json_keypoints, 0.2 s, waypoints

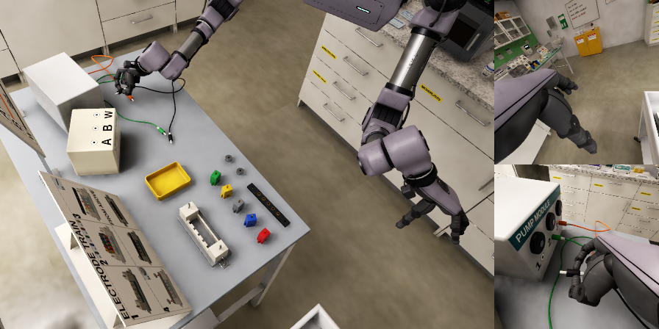R 369 -593 60, 47 -8 -88, -42 -90 -14, 2, tips 15 32 108, 22 55 110, 5 45 62, -12 43 56, -28 40 51. L 513 423 324, 21 20 -96, 22 -96 -15, 96, tips 15 12 123, 26 -105 124, 5 -106 125, -16 -106 122, -40 -102 103. Base. Camera 1057 148 1012, -56 -18 -81, -47 87 13
{"right": {"points": [312.5, -583.5, 165.5, 373.4, -583.3, 61.5, 364.1, -603.4, 58.4], "thumb": [15.3, 32.3, 108.0], "index": [21.5, 54.5, 109.7], "middle": [5.0, 44.7, 62.5], "ring": [-11.7, 42.5, 55.9], "little": [-27.7, 40.0, 51.2]}, "left": {"points": [487.4, 399.3, 438.6, 525.2, 367.4, 314.8, 499.9, 479.2, 332.7], "thumb": [15.0, 12.0, 123.1], "index": [25.9, -105.4, 124.4], "middle": [5.0, -106.2, 125.3], "ring": [-16.1, -106.4, 121.7], "little": [-39.7, -102.0, 103.2]}, "base": [0.0, 0.0, 0.000]}

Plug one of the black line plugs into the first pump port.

{"right": {"points": [328.4, -611.6, 155.5, 388.1, -616.1, 51.0, 378.7, -633.5, 48.3], "thumb": [17.3, 41.3, 104.0], "index": [21.1, 46.3, 104.8], "middle": [5.0, 44.7, 63.2], "ring": [-11.6, 42.8, 56.5], "little": [-27.5, 40.1, 51.1]}, "left": {"points": [487.6, 399.5, 438.7, 525.4, 367.7, 314.9, 500.0, 479.5, 332.8]}, "base": [0.1, 0.0, 0.001]}
